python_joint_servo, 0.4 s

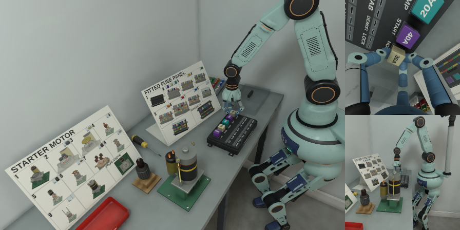R joints 28 10 130 7 31 12, 286 -166 62, -2 -1 -100, 70 -71 -1, 14, tips 0 -33 145, 4 4 145, -5 4 145. Torso joints 208. Base. Camera 651 717 774, -5 -80 -60, -99 14 -10
arm.servo_j([0.484, 0.176, 2.277, 0.128, 0.547, 0.207])
arm.gripper.move(0.014)
arm.move_thumb(0.000, -0.033, 0.145)
arm.move_index(0.004, 0.004, 0.145)
arm.move_middle(-0.005, 0.004, 0.145)
torso.move(0.208)
base.move(0.000, 0.000, 0.000)

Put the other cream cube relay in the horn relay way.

arm.servo_j([0.479, 0.208, 2.284, 0.133, 0.505, 0.205])
arm.gripper.move(0.036)
arm.move_thumb(0.000, 0.003, 0.126)
arm.move_index(-0.033, -0.019, 0.103)
arm.move_middle(0.032, -0.019, 0.103)
